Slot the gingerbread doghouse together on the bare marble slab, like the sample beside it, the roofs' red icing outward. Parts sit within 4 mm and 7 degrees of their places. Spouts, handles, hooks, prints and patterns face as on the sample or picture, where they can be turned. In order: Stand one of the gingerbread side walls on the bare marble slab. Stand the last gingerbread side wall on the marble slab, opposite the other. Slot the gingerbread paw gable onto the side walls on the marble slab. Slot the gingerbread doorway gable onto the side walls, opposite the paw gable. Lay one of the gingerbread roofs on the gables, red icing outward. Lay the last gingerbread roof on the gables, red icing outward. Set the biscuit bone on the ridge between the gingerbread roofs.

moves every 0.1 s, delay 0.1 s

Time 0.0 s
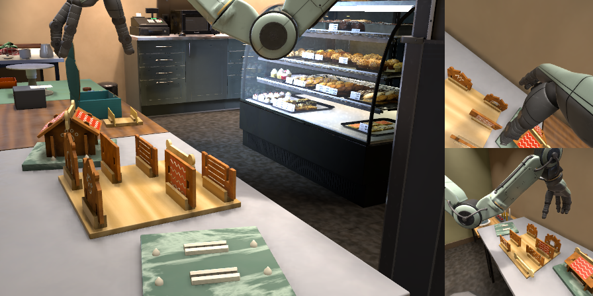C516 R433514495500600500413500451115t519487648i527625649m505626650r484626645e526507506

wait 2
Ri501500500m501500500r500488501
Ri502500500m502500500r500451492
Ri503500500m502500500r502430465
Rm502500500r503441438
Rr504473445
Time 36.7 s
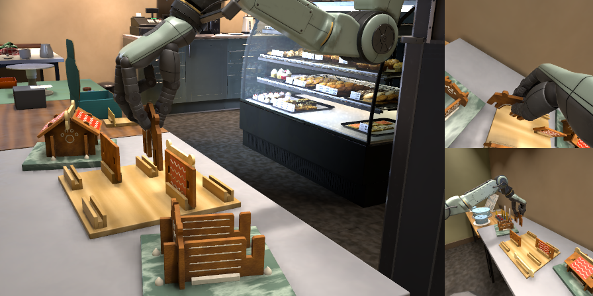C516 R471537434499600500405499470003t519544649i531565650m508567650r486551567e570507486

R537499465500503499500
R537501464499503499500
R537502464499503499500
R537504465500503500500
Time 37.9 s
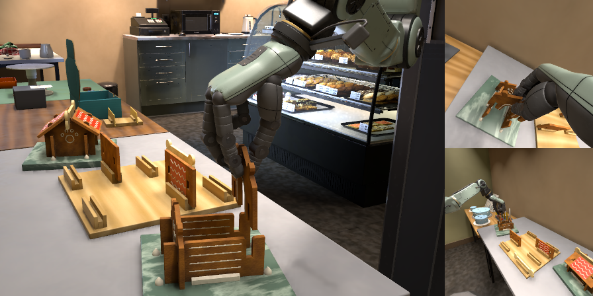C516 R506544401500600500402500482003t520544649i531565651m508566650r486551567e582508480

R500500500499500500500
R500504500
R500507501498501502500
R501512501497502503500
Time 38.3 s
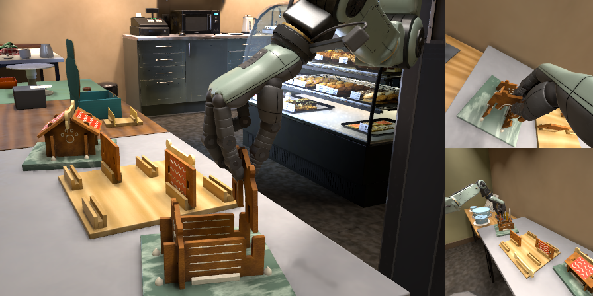C516 R506546401499600499402499482003t520544649i531565651m508566650r486551567e582508481

R502517501497501503500
R501519501
R500519500
R500519500
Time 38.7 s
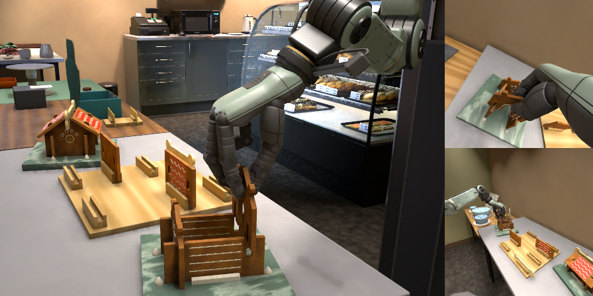C516 R506552401496600496402496483003t520544649i531565651m508566650r486551567e585509484

R500520500
R500517500
R500514500
R500511500500501500500
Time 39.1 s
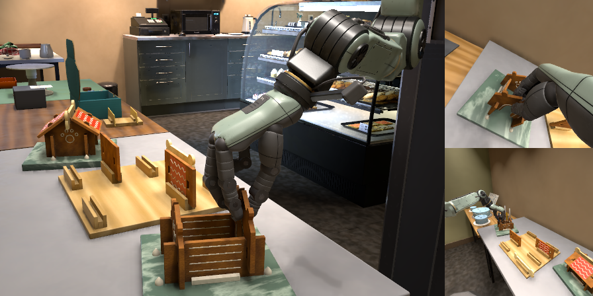C516 R506561401496600496402496483003t520544649i531565651m508566650r486551567e585509485

R500507500
hold
hold
hold
R501501501t501505499i499497499m500498499
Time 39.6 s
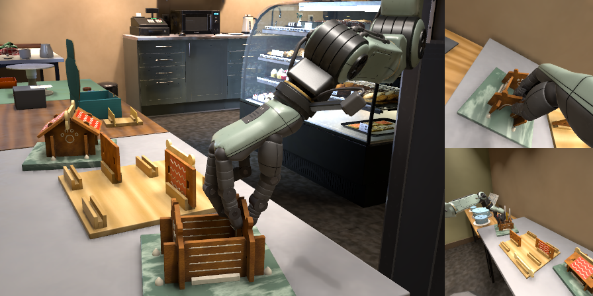C516 R506564401496600496401496484003t520544649i531565651m508566650r486551567e585509485

Rt499500500i500499500m500499500
R500501500t500499500i500501500m500501500
Ri500501500
Rt500500499i500502500m500502500
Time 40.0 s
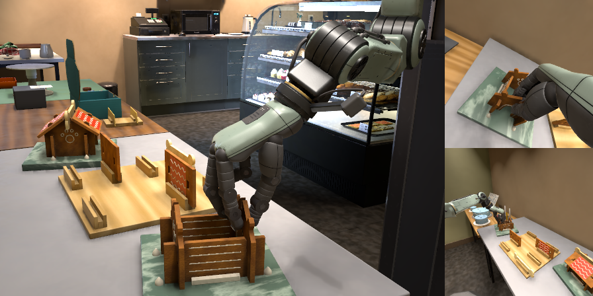C516 R506564401496600496401496484005t519542649i531566651m508567650r486551567e585509485

Rt500499500
Rt500495500i500505500m500505500r500500501
Rt500494500i500508499m500505500r500498505
Rt500497500i500506499r500499506
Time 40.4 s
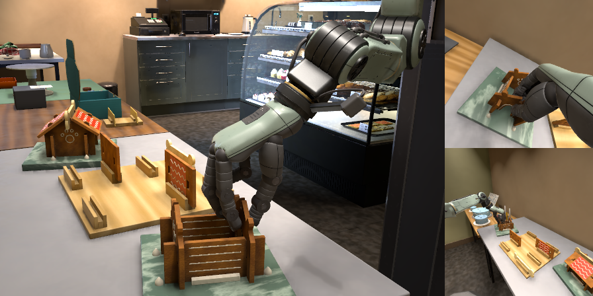C516 R506564401496600496401496484009t519541649i531568651m508569650r486551568e585509485

R500497500r500499506
R500493501t500501500r500499506
R500484501i500499500r500499505
R499475502r500499504
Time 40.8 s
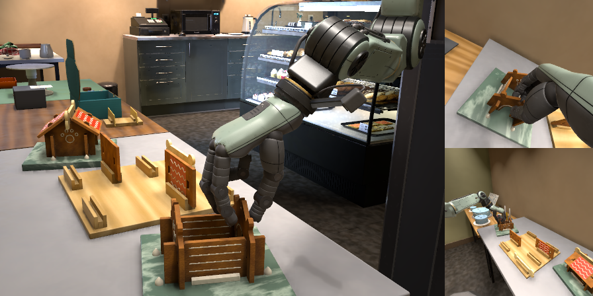C516 R506562402496600496401496484017t519538649i531574650m508573650r487549576e585509485

R496468507500498500500
R493463515501497500500
R488467525501496499500t500499500i500501500m500501500r500500501
R483475535501495499500
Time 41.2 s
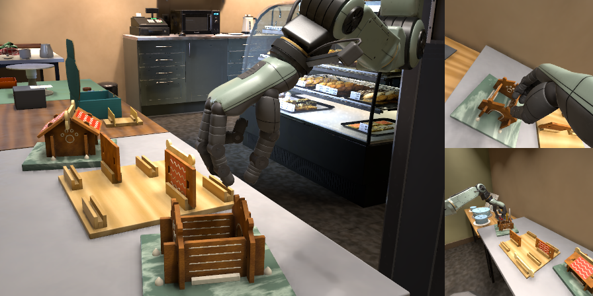C516 R504547406496600496402495481016t519538649i531573650m508573650r487549579e585509486

R480485541501494499500
R479494544501493499500
R479502544501493500500
R479507543502493500500
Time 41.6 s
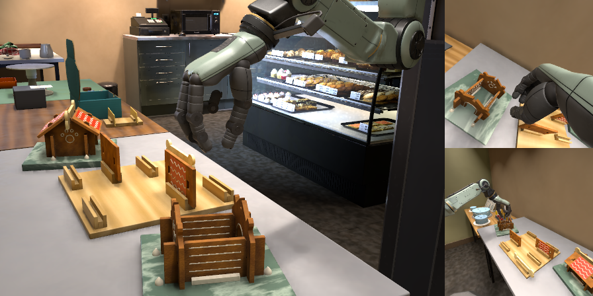C516 R495542425498600497404497471018t519537649i531574650m508574650r487549580e587510492

R480510543502493499500
R480512543501493500500
R480515542501494500500
R481517540502494500500
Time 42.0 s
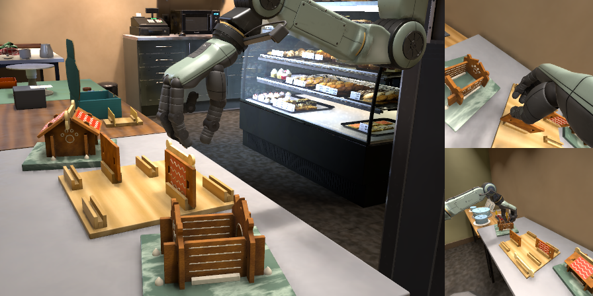C516 R486547444499600498408499461018t519537649i531574650m508574650r487549580e588510496

R484516534502495500500
R488515527501496500500
R491512519501497500500
R494508511
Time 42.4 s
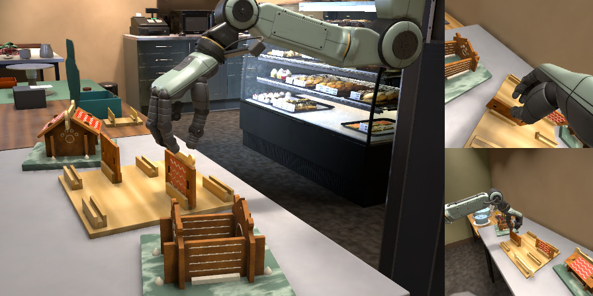C516 R479554458500600499411500454018t519537649i531574650m508574650r487549580e587510497

R498504505
R500501502
hold
R500500500500499500500
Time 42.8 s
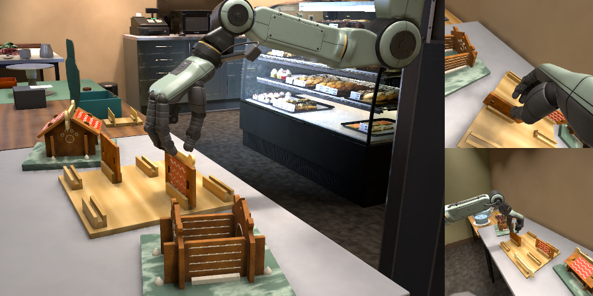C516 R479555460500600500412500453018t519537649i531574650m508574650r487549580e586510497

hold
hold
R500507500500501500500
R500515499t500503500i500497500m500498500
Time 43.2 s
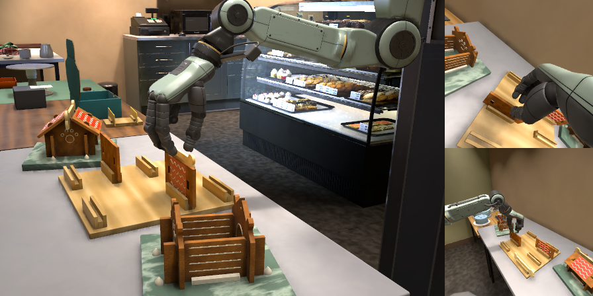C516 R478556460500600500412500453018t519537649i531574650m508574650r487549580e586510497

R500520499t500503499i500497499m500498499
R500521500t501507498i499496498m500496498r500500497
R500516500t500503500i500497500m500497500r500499500
R500509500t500502501i500497501m500496501r500500501
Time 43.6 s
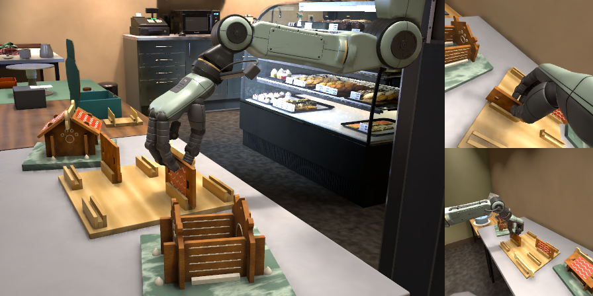C516 R478563460500600500412500453011t520541648i531571649m508572649r487549579e586510497

R500504500m500497501
Rt500504500i500495500m500495500
R500501500t500505500i500494500m500494500
Rt500501500i500494500m500499500
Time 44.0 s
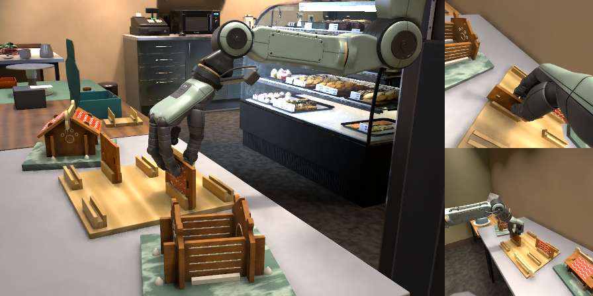C516 R478566460500600500412500453006t520543649i531568650m508568650r487549580e587510497

Rt500505499i499498499m500499499r500500499
Rt501509497i499498498m500498498r500500496
R500500500t501511496i499498498m500497498
R500496500t501511497i499495498m500495498r500500496
